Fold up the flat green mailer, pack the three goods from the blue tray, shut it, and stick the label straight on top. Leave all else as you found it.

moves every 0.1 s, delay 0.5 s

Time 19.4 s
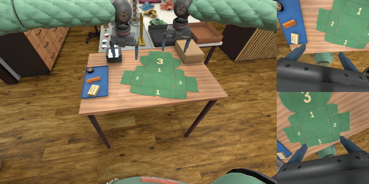C550 R549606413500600500599500484110e650542337 L481606397500600500599500484110e367540343 E495550

R499523499501500500479 L499523498500500500460
R500538499e493517508 L500539498500500500460e506521505
R500549500500500500469e494521507 L500550499500500500460
R499554499e492525509 L500554499500500500460
R499556499500500500466e491527508 L499557499500500500464
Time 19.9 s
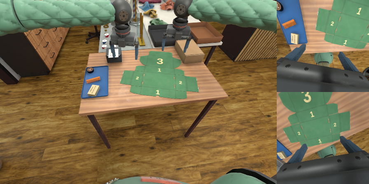C550 R548607412500600500599500484110e650542337 L481606397500600500599500484107e367540343 E495550

R499555499501500500500e489527509 L499556499
R499554499e490526508 L499555498
R499545499e488523509 L499545498
R499538498e490522507 L499539497
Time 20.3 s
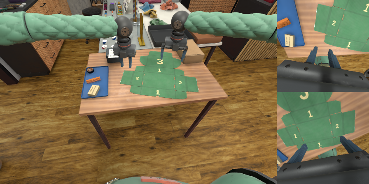C550 R549625413500600500599500484110e650549338 L482625397500600500599500484026e368547345 E495550

R499519499e493513505 L500519500
R499507498 L500507498
L499499499
R499497499
